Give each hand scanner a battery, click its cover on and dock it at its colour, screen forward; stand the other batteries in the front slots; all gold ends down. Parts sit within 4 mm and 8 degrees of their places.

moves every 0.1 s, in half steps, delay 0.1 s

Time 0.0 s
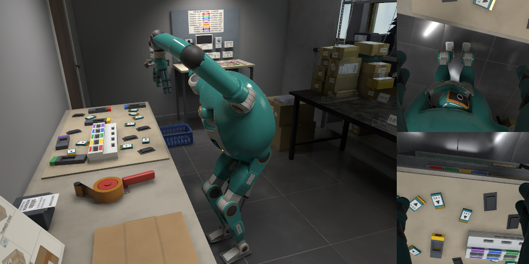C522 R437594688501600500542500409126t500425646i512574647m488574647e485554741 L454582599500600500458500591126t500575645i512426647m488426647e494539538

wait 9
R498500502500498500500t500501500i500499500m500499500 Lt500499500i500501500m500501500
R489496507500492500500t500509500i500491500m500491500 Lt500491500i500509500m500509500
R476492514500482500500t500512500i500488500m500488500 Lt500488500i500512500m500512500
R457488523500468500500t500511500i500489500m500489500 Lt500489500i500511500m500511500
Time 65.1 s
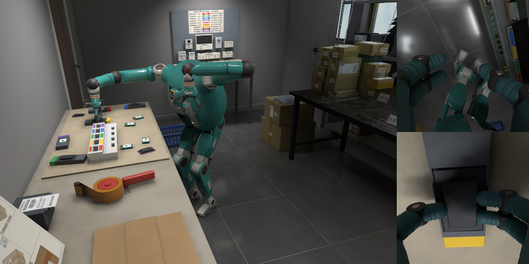C522 R336653684499600499482500598030t500474628i512522629m488522629e351600756 L486624626500600500402500518038t500528645i512473646m488473646e561568624

R500534500
R500530500
R500514500
R500498500t500502500
R500496500t500501500i500499500m500499500
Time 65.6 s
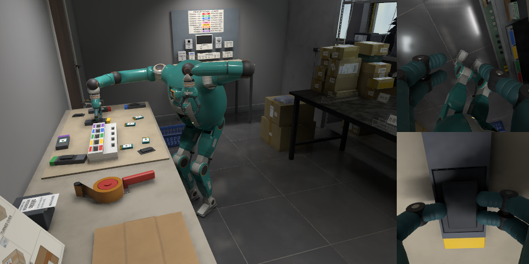C522 R336653683499600500482500598030t500475628i512522629m488522629e351600756 L486625625500600501402500518038t500528645i512473646m488473646e561568624

R500496500t500499499i500501499m500501499
Rt500498499i500502499m500502499
Rt500498499i500502499m500502499
R500498500
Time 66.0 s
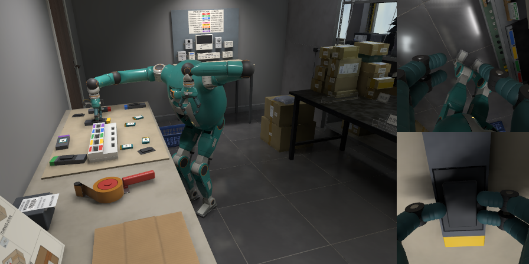C522 R336652683500600500481500598034t500473628i512523629m488524629e351600756 L486624625500600501402500518038t500528645i512473646m488473646e561568624

Rt500499501i500502501m500502501
R500498500i500503501m500502501
R500492500m500503502
R496484504t500500501i500502501
R480472516
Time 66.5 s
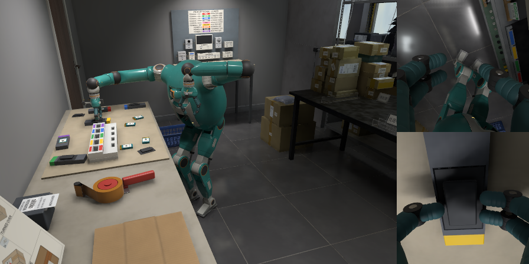C522 R336651684500600500481500598038t500472629i512526630m488526630e351599756 L486624625500600501402500518038t500528645i512473646m488473646e561568624

R460462532i500501501
R436466553
R416476571
R403488580500502500500
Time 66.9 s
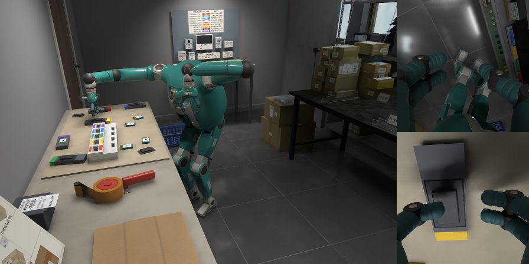C522 R325644692500600500481500598039t500472629i512527631m488527630e350595763 L486625625500600501402500518038t500528645i512473646m488473646e561568624

R400496584
R400502584
R401508582502502500500
R407518576
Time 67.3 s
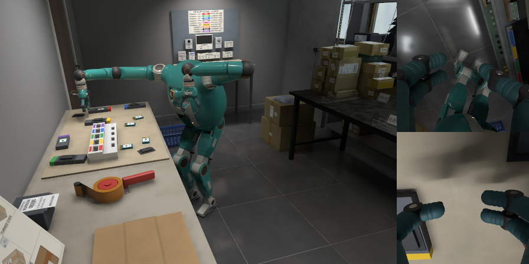C522 R304643710501600499482501598039t500472629i512527631m488527630e350593768 L486624625500600501402500518038t500528645i512473646m488473646e561568624

R418524568
R440524548
R463520528
R482510514
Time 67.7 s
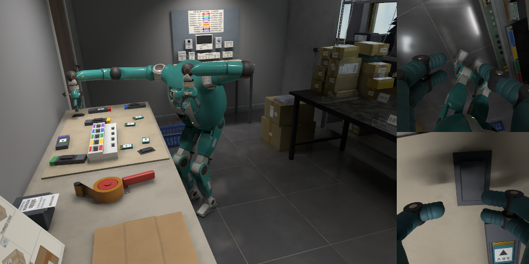C522 R289647723501600500483501599039t500472629i512527631m488527630e350595764 L486624625500600501402500518038t500528645i512473646m488473646e561568624

hold
hold
hold
R498510502
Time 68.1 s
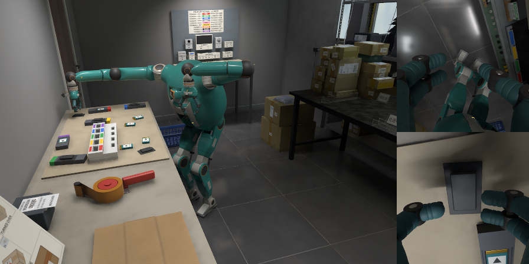C522 R288648724500600500483500599039t500472629i512527631m488527630e350595764 L486624625500600501402500518038t500528645i512473646m488473646e561568624

R498518504502500502500
R498528502
R500534502
R500530500
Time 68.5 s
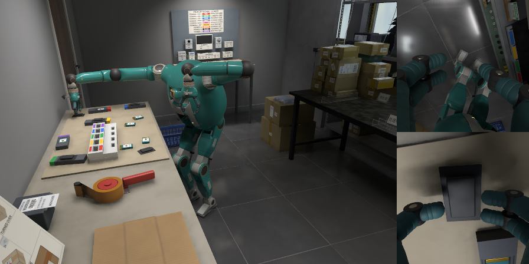C522 R287655725499600501483499599039t500472629i512527631m488527630e350597765 L486625625500600501402500518038t500528645i512473646m488473646e561568624

R500522500t500505500i500496500m500496500
R500512498i500495500m500495500
R500506498t500505500i500495500m500495500
Rt500498500i500495500m500495500
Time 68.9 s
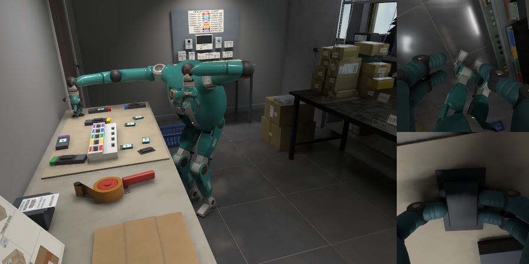C522 R287657725499600501483499599032t500474629i512523631m488523631e350599765 L486624625500600501402500518038t500528645i512473646m488473646e561568624

Rt500499500i500499500m500499500
Rt500501499i500498499m500499499
Rt500503499i500499499
R500500500t500504499i500498499m500498499
R504492502
R510480505m500497500
R528462517498498500500i500497499
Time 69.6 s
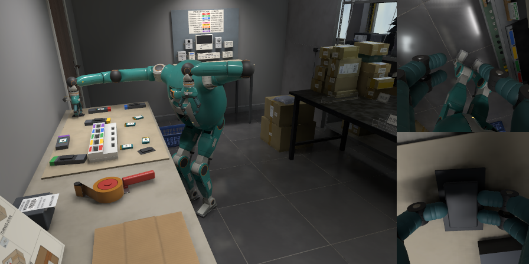C522 R288656725499600501483499599031t500475629i512523630m488523630e350598767 L486625625500600501402500518038t500528645i512473646m488473646e561568624

R551450530498494500500
R573452546500492498500
R589466554500490498500
R596484559498490498500
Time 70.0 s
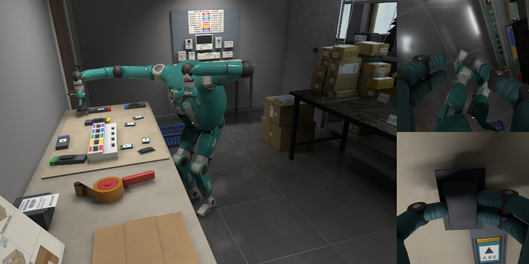C522 R302645734499600501477499597030t500475629i512523630m488523631e353590788 L486625625500600501402500518038t500528645i512473646m488473646e561568624

R598500559498490498500
R579508547500492496500
R553510530500494496500
R527508513
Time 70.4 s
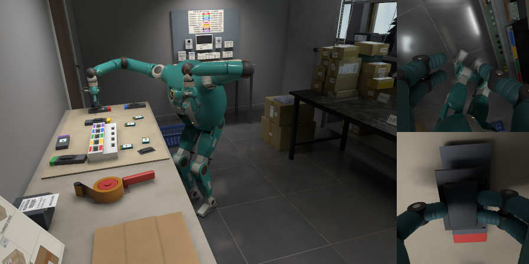C522 R318646743499600501472499596030t500475629i512523630m488523631e361578804 L486624625500600501402500518038t500528645i512473646m488473646e561568624

R510502505
hold
hold
R498500500
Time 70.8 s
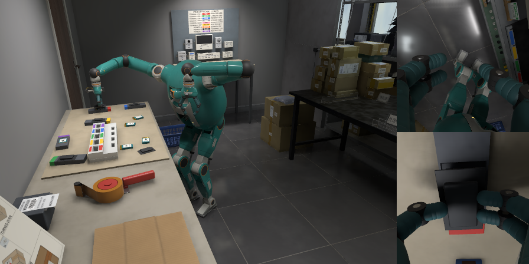C522 R320646744500600500471500596030t500475629i512523630m488523631e362577805 L486625625500600501402500518038t500528645i512473646m488473646e561568624

R498502502
R498506504
R497510506
R498516504
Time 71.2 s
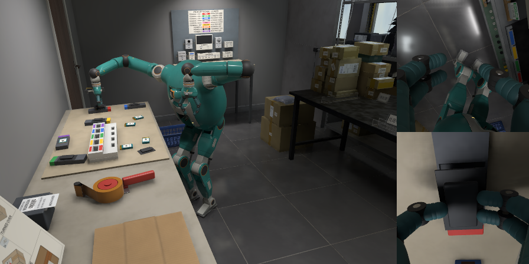C522 R320647745500600500471500596030t500475629i512523630m488523631e362578805 L486625625500600501402500518038t500528645i512473646m488473646e561568624

R498520500
R500520500498500500500
R500516500
R500518500
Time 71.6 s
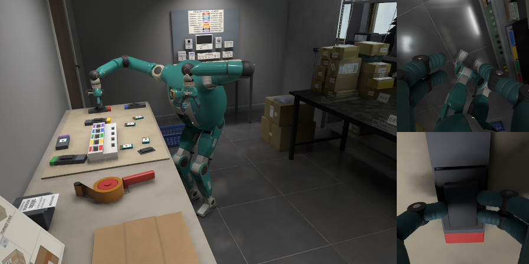C522 R320651745500600499471501596030t500475629i512523630m488523630e362578805 L486625625500600501402500518038t500528645i512473646m488473646e561568624

R500524500
R500530500
R500534500
hold
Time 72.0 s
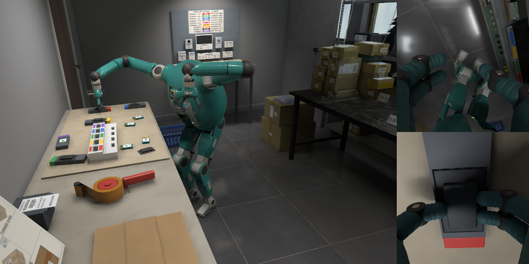C522 R320652745499600499472501596031t500475628i512522629m488522628e361579805 L487625625500600501402500518038t500528645i512473646m488473646e561568624

R502530500
R502514500
R500498500t500502500m500498501
R500494500t500501500i500499500m500499500
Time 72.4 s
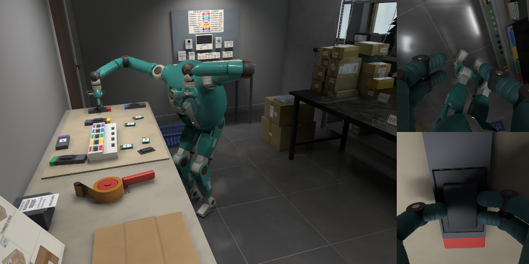C522 R320652745501600500471500596031t500475628i512522630m488522629e361579805 L486625625500600501402500518038t500528645i512473646m488473646e561568624

Rt500499499i500501499m500501499
R500496500500500502500t500498499i500502499m500502499
Rt500498499i500502499m500502499
hold
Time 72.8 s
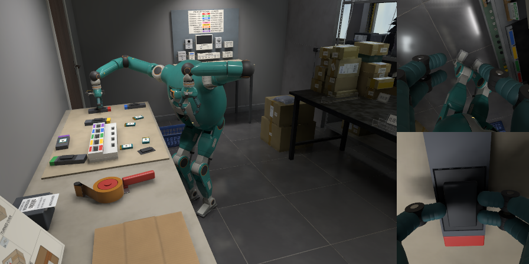C522 R320651745500600500471500596034t500473628i512524629m488524628e362578805 L486624625500600501402500518038t500528645i512473646m488473646e561568624

Rt500499501i500502501m500502501
R502498500i500502501m500502501
R502492498i500502502m500502502
R505482494t500500501i500502501m500502501
R521470478500504500500
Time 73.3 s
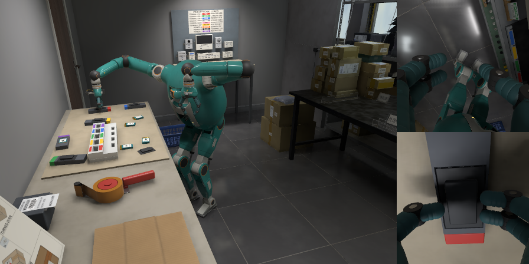C522 R320649744500600500471500596038t500472629i512526630m488526630e362578805 L486624625500600501402500518038t500528645i512473646m488473646e561568624

R541460458500506500500
R564466433500508500500
R582476412500510498500e476524463
R591488403500512498500e468536444
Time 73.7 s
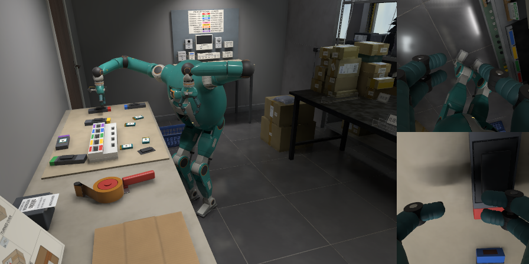C522 R333642731500600500477500597038t500472629i512527630m488527630e359580801 L486624625500600501402500518038t500528645i512473646m488473646e561568624

R593496400500512498500e465542430
R595502400500512500500
R593504400500512500500
R589516407500512498500
